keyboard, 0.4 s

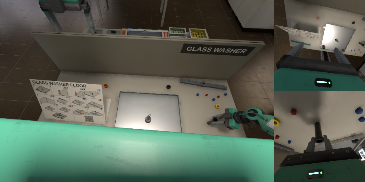R 488 775 235, -47 86 17, -33 0 -94, 31. L -213 268 402, 0 100 0, 100 0 -8, 110. Base. Head 4 60. Camera 852, 0 87 50, 100 0 0

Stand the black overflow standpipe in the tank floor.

R> a5 r17 s4 x10
